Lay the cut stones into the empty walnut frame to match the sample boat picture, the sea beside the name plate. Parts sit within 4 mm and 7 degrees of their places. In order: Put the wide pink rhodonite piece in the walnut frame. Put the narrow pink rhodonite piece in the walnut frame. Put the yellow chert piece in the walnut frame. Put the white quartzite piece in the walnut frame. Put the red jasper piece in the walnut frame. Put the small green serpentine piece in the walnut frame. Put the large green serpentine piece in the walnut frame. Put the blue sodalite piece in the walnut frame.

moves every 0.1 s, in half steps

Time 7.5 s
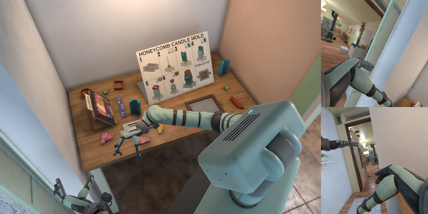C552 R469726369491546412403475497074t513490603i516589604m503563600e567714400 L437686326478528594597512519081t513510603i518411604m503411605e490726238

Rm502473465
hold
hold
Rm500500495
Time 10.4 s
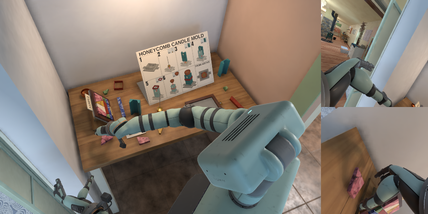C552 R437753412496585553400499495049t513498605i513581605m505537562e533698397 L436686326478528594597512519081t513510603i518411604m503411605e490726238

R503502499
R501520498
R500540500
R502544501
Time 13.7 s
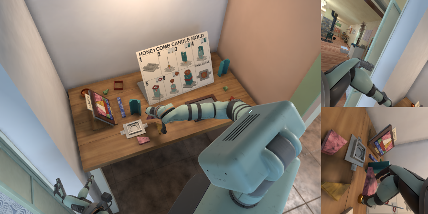C552 R499748437520586547409498542034t513507605i513569605m505538553e583706410 L437686326478528594597512519081t513510603i518411604m503411605e490726238

R618496547501530498500e584482501
R621498546501532498500e582480497
R619498545500532500500e581476494
R618498547500532500500e576472491
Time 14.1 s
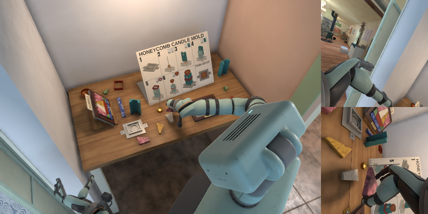C552 R525748447530586541421498561034t513507605i513569605m505538553e602701410 L437686326478528594597512519081t513510603i518411604m503411605e490726238

R618500547499534497500e569470490
R619502545499536497500e563470489
R618504547500536500500e560470487
R616506546500538500500e552472485
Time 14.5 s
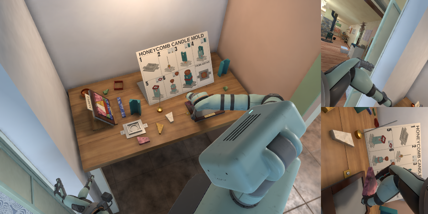C552 R551749458539587531439499579034t513507605i513569605m505538553e616694408 L437686326478528594597512519081t513510603i518411604m503411605e490726238

R611508543501538498500e540478485
R593514538501534498500e528488486
R577518531501530498500e516498488
R553524520502524501500e506508489
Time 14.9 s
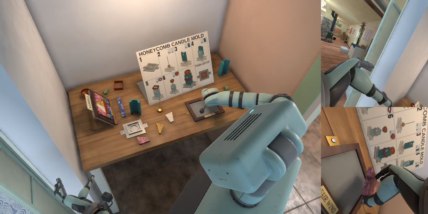C552 R570753465546586521460499592034t513507605i513569605m505538553e623691405 L437686326478528594597512519081t513510603i518411604m503411605e490726238

R531526510502516501500t499513499
R514516503501508498500
hold
hold
hold
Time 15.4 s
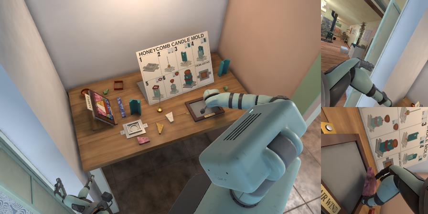C552 R573757466547586519465499594034t512507605i513569605m505538553e623693404 L437686326478528594597512519081t513510603i518411604m503411605e490726238

hold
hold
R496496498
hold
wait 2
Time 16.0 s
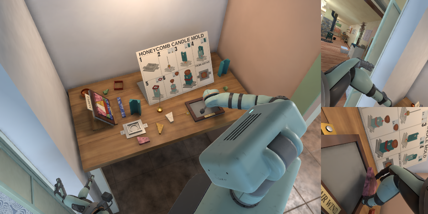C552 R573757466547586519465499594034t512507605i513569605m505538553e622693404 L437686326478528594597512519081t513510603i518411604m503411605e490726238

R499504497502502501500
R500514496
R500518496
R501516498
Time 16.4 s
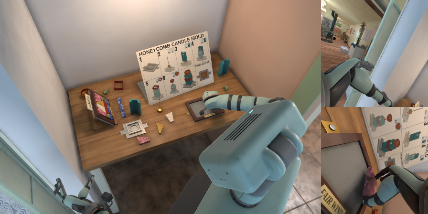C552 R573760466547586519466498594034t512507605i513569605m505538553e621695403 L437686326478528594597512519081t513510603i518411604m503411605e490726238

R503512499
R505510498t500510499i501490499
R505504498t500503500i500497500
Rt500499500i500501500
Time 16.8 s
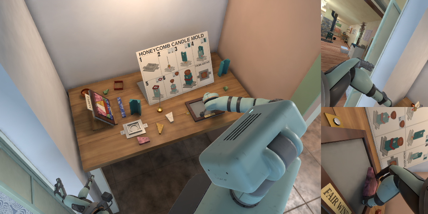C552 R573763466547586519466498594035t512507604i513569605m505538553e621696403 L437686326478528594597512519081t513510603i518411604m503411605e490726238

Rt500499500i500501500
Rt500498500i500502500
Rt500498500i500502500
Rt500497500i500503500
Ri500504500m500500501
R499494497502500501500t501499500m500499504
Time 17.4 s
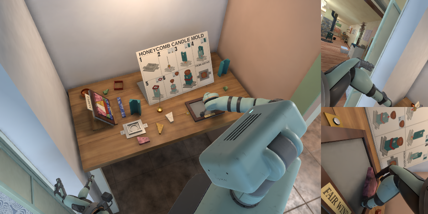C552 R573763467547586519466498594041t511502604i513575606m505538553e621696403 L437686326478528594597512519081t513510603i518411604m503411605e490726238

R499488497513500505500m500500505
R500484496525500509500m500500505
R499484493525500509500m500500505
R498486495518500508500m500500504
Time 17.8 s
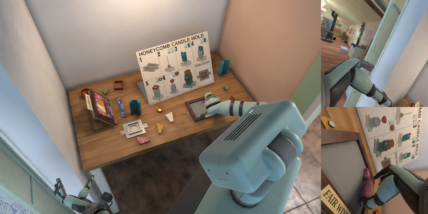C552 R573760466542585532466482592042t512502604i513576605m505537559e624697400 L437686326478528594597512519081t513510603i518411604m503411605e490726238

R497492505m500499504
R493496517
R492498518
R494498515
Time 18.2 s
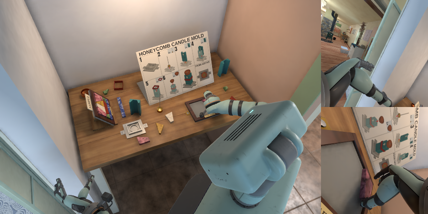C552 R572760470541585534467480592042t512502604i513576605m505536563e622698400 L437686326478528594597512519081t513510603i518411604m503411605e490726238

R496498507
hold
hold
R496472495500496500500t501501500e508484507
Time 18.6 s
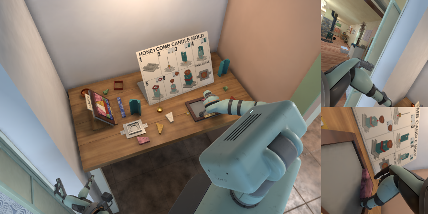C552 R571760470541585534466480592042t512502604i513576605m505536563e622698400 L437686326478528594597512519081t513510603i518411604m503411605e490726238

R489450491500492500500t501497500i500504500e517470511
R470450476499480497500t500495500i500505500e518466512
R446458461497466496500
R428468449495456497500
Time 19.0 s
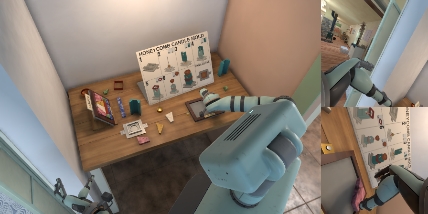C552 R563750464535585540449482584048t512498604i513581605m505536563e625691403 L437686326478528594597512519081t513510603i518411604m503411605e490726238

R415478439495452497500i500501500
R406484434496452495500
R403490435496452495500e474496522
R403492435496452495500e468498526
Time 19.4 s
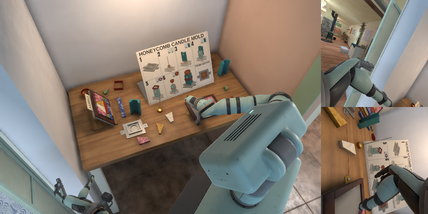C552 R542748451522585548422486561049t512497604i513581605m505536563e622690407 L437686326478528594597512519081t513510603i518411604m503411605e490726238

R404492434497452496500e462504523
R404494434497452496500
R404496434496454495500
R401498434497454496500
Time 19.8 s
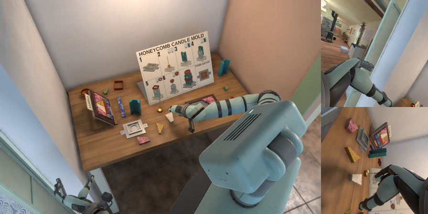C552 R521747437508585552405490531049t512497604i513581605m505536563e612692411 L437686326478528594597512519081t513510603i518411604m503411605e490726238

R401498434498454495500
R401500434498454495500
R403500435500454496500
R405502436500454496500e424502522
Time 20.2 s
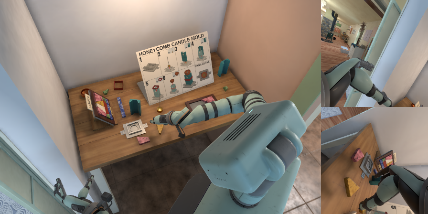C552 R499748423494585553400495497049t512497604i513581605m505536563e598696415 L437686326478528594597512519081t513510603i518411604m503411605e490726238

R410506439500454496500
R423508449499458497500
R439510457499464497500
R457516470499472497500
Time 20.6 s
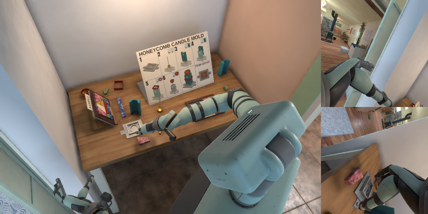C552 R484751413482585550405498469049t512497604i513581605m505536563e583696418 L436686326478528594597512519081t513510603i518411604m503411605e490726238

R476520482501480498500
R490512490500490500500
hold
R501498498
hold
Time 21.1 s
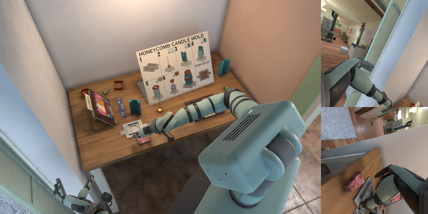C552 R481754411479585549407498463049t512497604i513581605m505536563e579696418 L437686326478528594597512519081t513510603i518411604m503411605e490726238

hold
hold
hold
R503498499
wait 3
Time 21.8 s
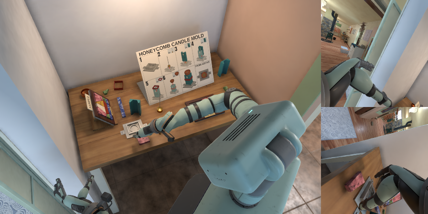C552 R481754411479585548407498463049t512497604i513581605m505536563e579696418 L437686326478528594597512519081t513510603i518411604m503411605e490726238

R504516489
R507536479
R508538482
R507532488t500503500i500498500
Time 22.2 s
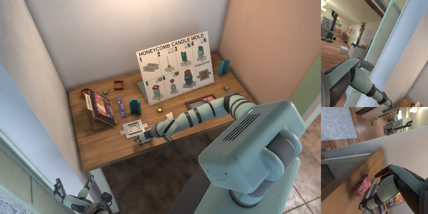C552 R482760408479585548407498463049t512497604i513581605m505536563e580700415 L437686326478528594597512519081t513510603i518411604m503411605e490726238

R505524491t500504501i500497501
R502516496t500508501i500493501m500500498
R501508498t500501500i500499500m500501500
Rt500505500i500496500m500500499
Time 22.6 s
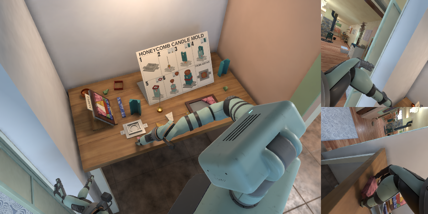C552 R483765407479585548407498463041t513503605i513576606m505536562e580703413 L437686326478528594597512519081t513510603i518411604m503411605e490726238

Rt501508500i501492500m500500498
Rt500500499i500499499m500500501
Rt500501499i500500499m500500501
Rt500498500
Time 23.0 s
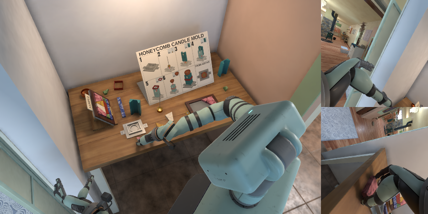C552 R483765407479585548407498463038t513505605i513574606m505536562e580703413 L437686326478528594597512519081t513510603i518411604m503411605e490726238

Rt500508500i500493500m500500499
Rt501514500i501487500m500500497
Rt500503500i500496500m500500501
Ri500497500m500500501
Rt500507500i500492500m500500499
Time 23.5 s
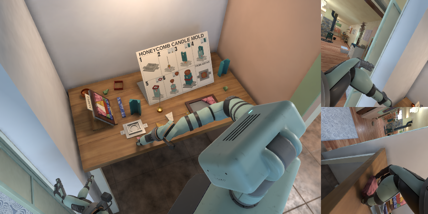C552 R483765407479585548407498463035t513507605i513571605m505537562e580703413 L437686326478528594597512519081t513510603i518411604m503411605e490726238

Rt501513499i501486499
Rm500500497
Rt501514499i501486499m500500497
hold
Rm500500497
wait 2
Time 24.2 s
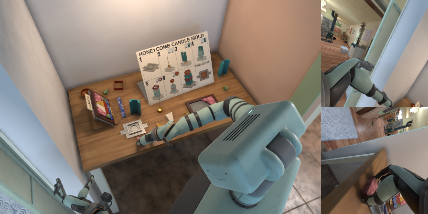C552 R483765407479585548407498463033t513508605i513570606m505537556e580703413 L437686326478528594597512519081t513510603i518411604m503411605e490726238

R503470499501504498500m500500498
R507444504501508498500
R520436513497522496500
R534438526496536495500m500501498
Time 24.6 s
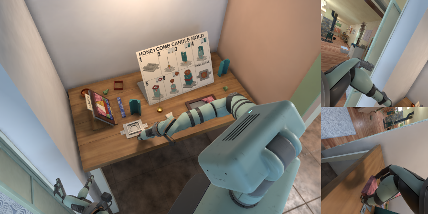C552 R486754410487586549403500475033t513508605i513570606m505537555e582700415 L437686326478528594597512519081t513510603i518411604m503411605e490726238

R550448541498544495500
R565460556499550493500e535490503
R577472563500554496500e541490500
R583480569502556496500
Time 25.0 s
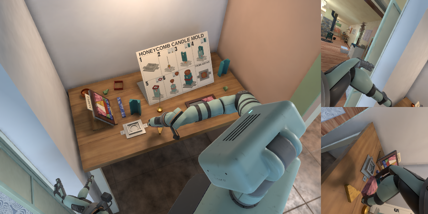C552 R501747423509587549401503512034t513508605i513570606m505538553e590698415 L437686326478528594597512519081t513510603i518411604m503411605e490726238

R589488570504556497500
R594494570504554497500
R594496570504554497500
R595500568503554499500e542490491
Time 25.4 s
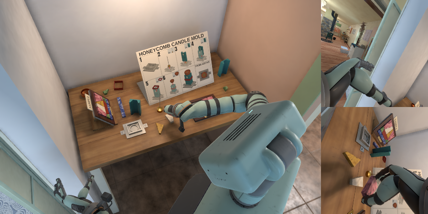C552 R521746438529586542414504550034t513508605i513570606m505538553e601696413 L437686326478528594597512519081t513510603i518411604m503411605e490726238

R593504567504554500500e537492491
R591508564505554498500e529500489
R583514557505554498500e519508486
R574518552507552499500e509514484
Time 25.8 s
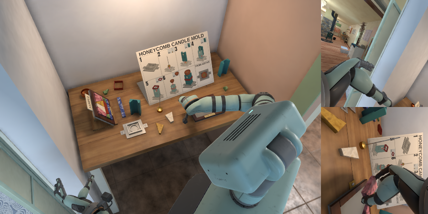C552 R540749451543585530440502580034t513508605i513570606m505538553e608696411 L437686326478528594597512519081t513510603i518411604m503411605e490726238

R557520541507546499500
R543524526505538498500
R526526514505528498500
R514526508504518500500
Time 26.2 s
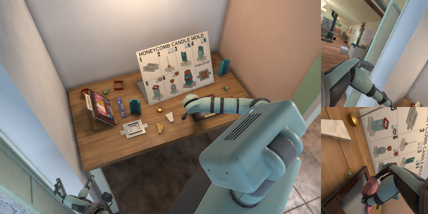C552 R549755457550584521462499592034t513508605i513570606m505538553e607700408 L437686326478528594597512519081t513510603i518411604m503411605e490726238

R506516501503510499500t499514498
hold
hold
R501496498
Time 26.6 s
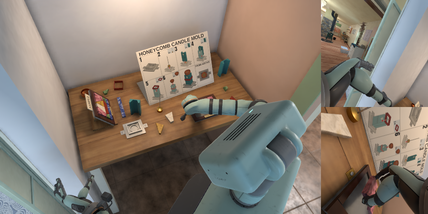C552 R549756457551584520465499594034t512508604i513570606m505538553e605702407 L437686326478528594597512519081t513510603i518411604m503411605e490726238

R501498498
R501508498502498501500
R501516498502496501500t501514499
R502518496
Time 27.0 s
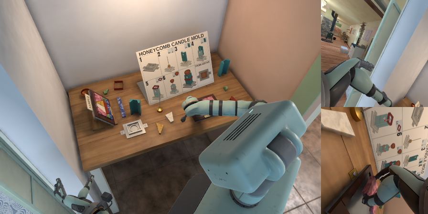C552 R549759457550584522463498593034t512508604i513570606m505538553e605702407 L437686326478528594597512519081t513510603i518411604m503411605e490726238

R499516497
R496514498
R493510496t501510499i501490499
Rt500504500i500496500
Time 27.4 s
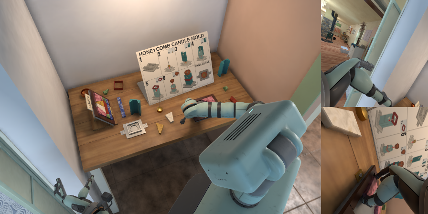C552 R549763457551584522463498593034t512508604i513570606m505538553e604704406 L437686326478528594597512519081t513510603i518411604m503411605e490726238

Rt500499500i500501500
Rt500499500i500501500
R499496497t500498500i500502500
Rt500498500i500502500
Rt500496500i500504500
Ri500503500m500500501
Rm500499505
Rm500500505
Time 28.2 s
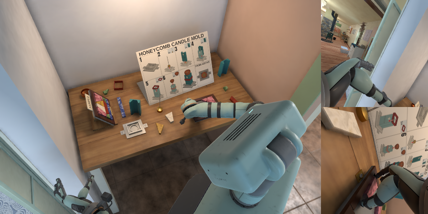C552 R548763457550584522463498593042t512502604i512576606m505537554e604704406 L437686326478528594597512519081t513510603i518411604m503411605e490726238

R501496498504500502500t501500500m500500505
R502490496513500505500m500500505
R503484495523500508500
R503484495523500508500
